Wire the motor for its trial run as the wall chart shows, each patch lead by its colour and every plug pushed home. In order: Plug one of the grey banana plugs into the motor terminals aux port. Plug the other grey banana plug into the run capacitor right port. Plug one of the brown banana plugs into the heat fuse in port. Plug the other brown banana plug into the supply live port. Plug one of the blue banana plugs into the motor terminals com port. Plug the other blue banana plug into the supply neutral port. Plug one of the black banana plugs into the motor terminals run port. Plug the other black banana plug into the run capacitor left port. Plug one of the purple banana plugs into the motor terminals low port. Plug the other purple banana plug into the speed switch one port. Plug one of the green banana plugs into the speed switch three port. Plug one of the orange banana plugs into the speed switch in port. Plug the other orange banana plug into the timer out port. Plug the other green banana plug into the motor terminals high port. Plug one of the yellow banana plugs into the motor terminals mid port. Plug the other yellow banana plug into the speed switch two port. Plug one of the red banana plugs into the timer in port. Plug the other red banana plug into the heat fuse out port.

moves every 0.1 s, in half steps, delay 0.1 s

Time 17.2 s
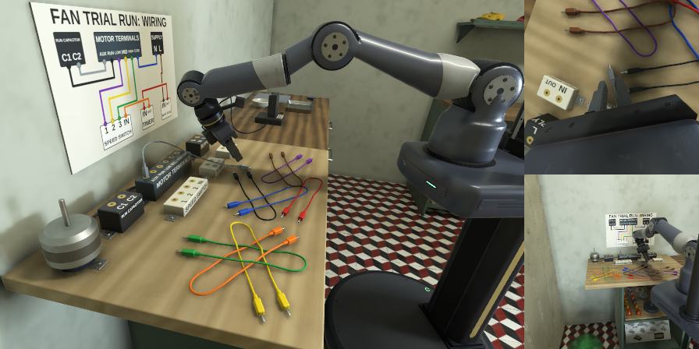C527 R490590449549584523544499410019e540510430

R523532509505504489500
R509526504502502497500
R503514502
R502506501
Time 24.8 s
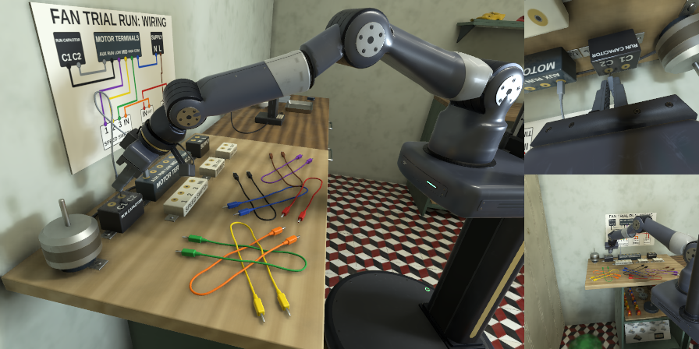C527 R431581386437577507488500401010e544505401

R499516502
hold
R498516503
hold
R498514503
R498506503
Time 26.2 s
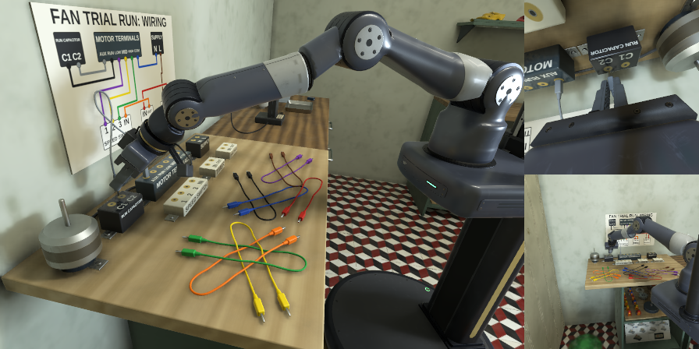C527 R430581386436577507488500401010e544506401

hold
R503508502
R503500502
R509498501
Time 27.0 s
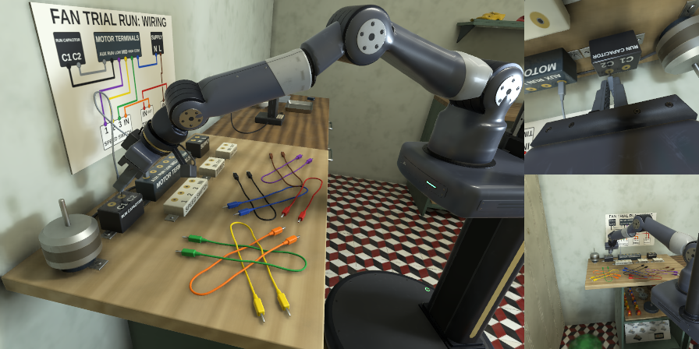C527 R432581386437577508488500401010e545504401

R502512501
hold
hold
hold
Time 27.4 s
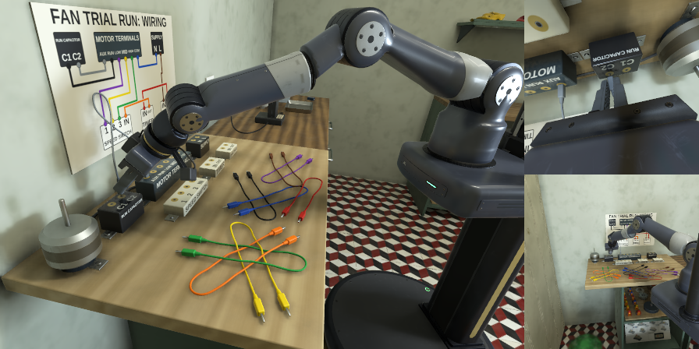C527 R432583385436577508488500401010e544505401

R503512502
R503520502
R503526502
R503532502
R503528502
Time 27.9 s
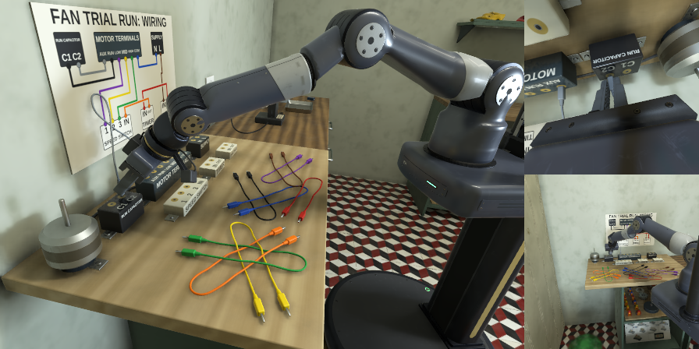C527 R432584385436576507488500401010e544505401

hold
R503516502
R503508502
R503500502
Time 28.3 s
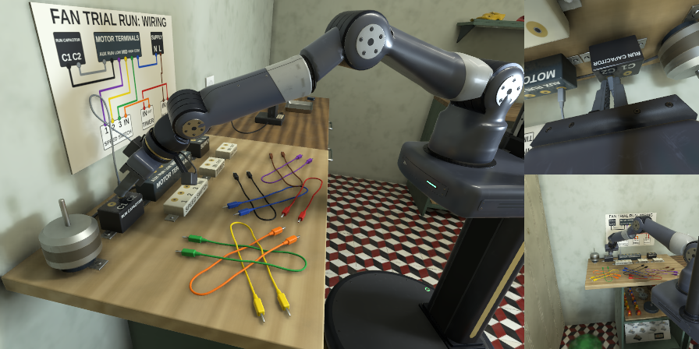C527 R432584385435576508488500401010e544506401

R503494502
R503492502
hold
hold
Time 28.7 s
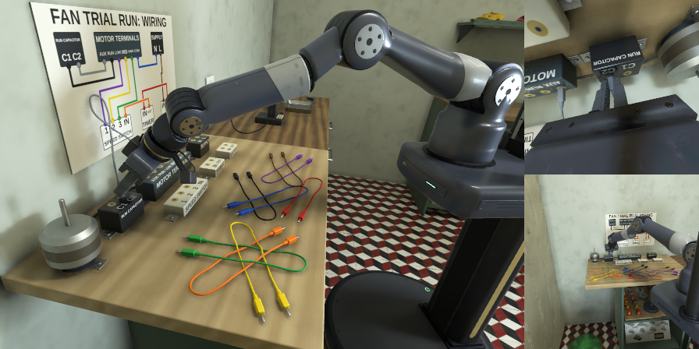C527 R432584385437577508488500401010e544505401

R503496502
hold
hold
hold
R502498501
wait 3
R502498501500500500510
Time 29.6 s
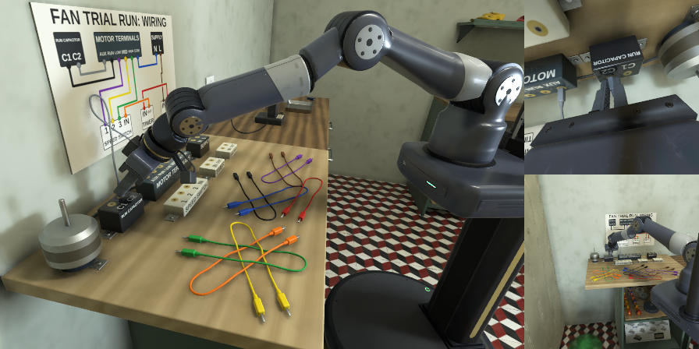C527 R432584385437577508488500401010e544506401

R502498501500500500509
hold
hold
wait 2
R519472501500498497500
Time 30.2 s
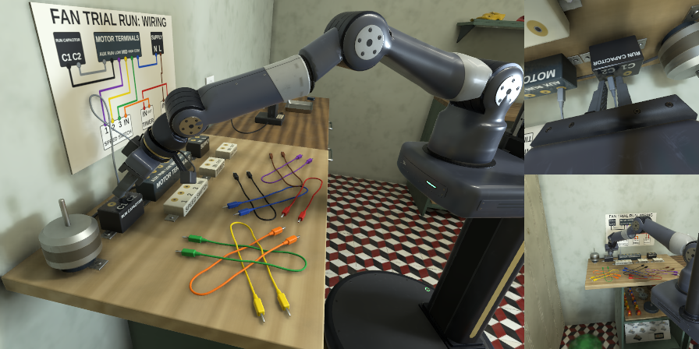C527 R432584385437577508488500401019e544506401

R540444499502496494500
R560420502513488492500
R573420511526478492500
R580440536537470487500
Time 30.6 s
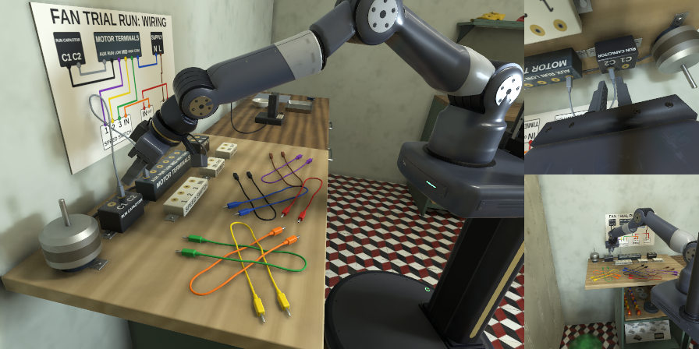C527 R439574385439579508493505400019e549492401

R586468562544466480500
R584494583548466475500
R579510589546466474500
R577518595545466471500
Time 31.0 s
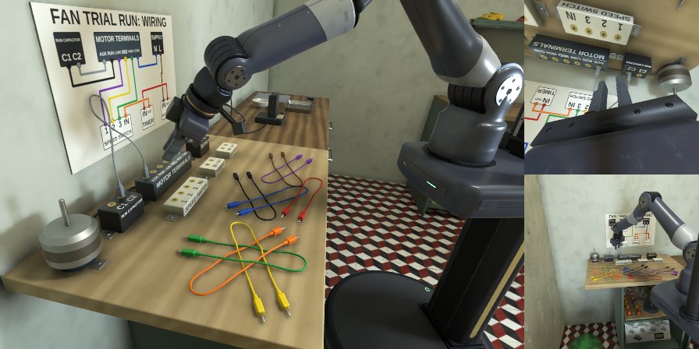C527 R457566397447583519519533408019e558474405

R580518597544466470500
R580518595542466469500
R579520596541464468500
R579520596539464464500
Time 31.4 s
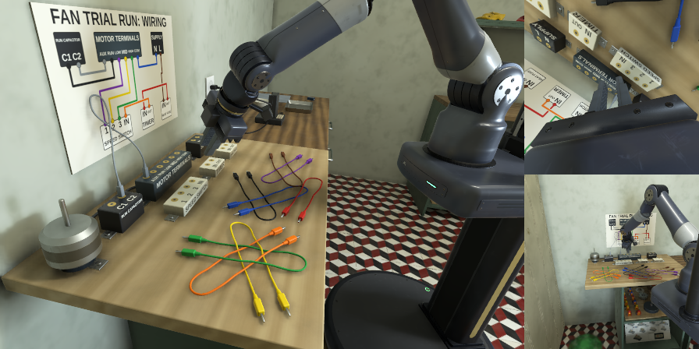C527 R474570416459585533550552431019e562467410

R579516596537466463500
R580518597535466461500
R580518597532468459500
R582518599530468458500
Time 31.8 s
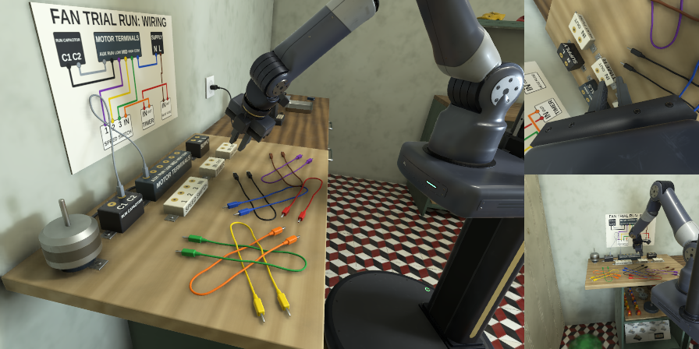C527 R491574437472584547580548463019e564463416

R582520599527468456500
R580524597526468454500
R575530591523470455500
R554534566517476463500
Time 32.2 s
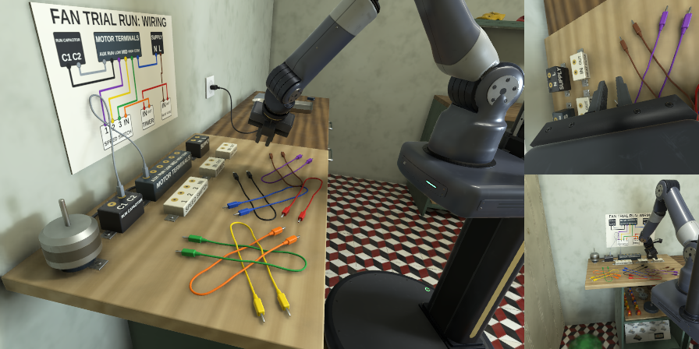C527 R509579458486580558597522492019e564462424

R527536537510484473500
R509526514506490485500
R504512505503496492500
R502504501
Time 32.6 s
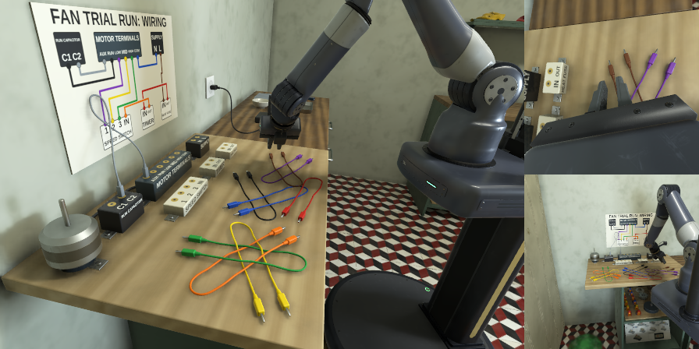C527 R516586468495577563600501507019e560467428

R502502501500500500500
hold
R502498501
hold
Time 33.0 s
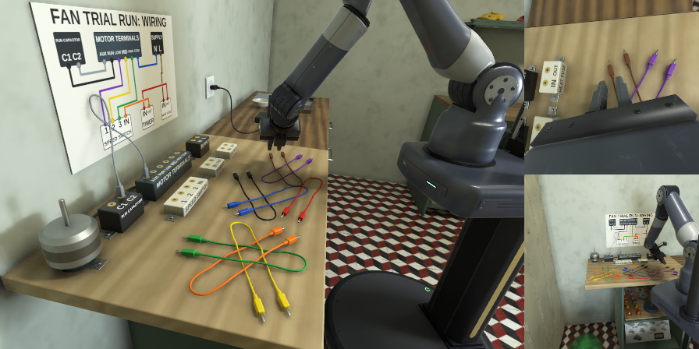C527 R516587468496577564600499508019e559468428

hold
hold
hold
R501498498
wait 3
R499508514
